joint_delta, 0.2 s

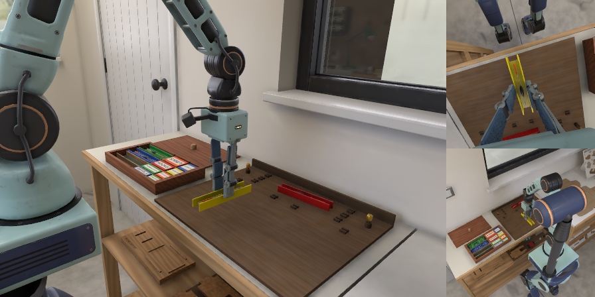R joints 8 17 -2 126 1 37 -9, 401 -66 96, 0 -1 -100, 2 100 -1, 28. Torso joints 343. Base. Camera -46 -588 433, 61 72 -34, 76 -65 1

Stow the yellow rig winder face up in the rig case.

R457478526508489514516490 B500500500
